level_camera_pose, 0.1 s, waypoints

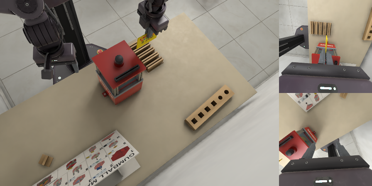R -208 662 326, 0 100 -1, -99 0 -14, 70. L 81 676 496, -3 100 3, 59 4 -81, 2. Base. Camera 1783, 6 93 35, 100 -7 0
R448666332500600499401500486070 L520669374497600503559504419002 B500500500

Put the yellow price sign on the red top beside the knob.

R448665331500600500401500486070 L515659359495600506560508420000
